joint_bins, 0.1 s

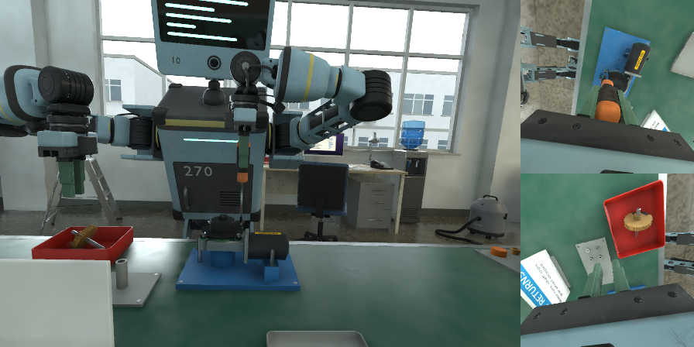R joints 128 56 -83 120 -79 99 -24, 435 -253 187, 1 0 -100, -100 2 -1, 19. L joints 142 33 -84 121 116 -95 2, 365 101 251, -1 0 -100, 100 3 -1, 29. Torso joints 372. Base. Camera 995 108 318, -99 5 -15, 5 100 4

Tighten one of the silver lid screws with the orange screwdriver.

128 128 128 128 128 128 128 44 133 128 123 128 130 132 170 1 128 128 128 128
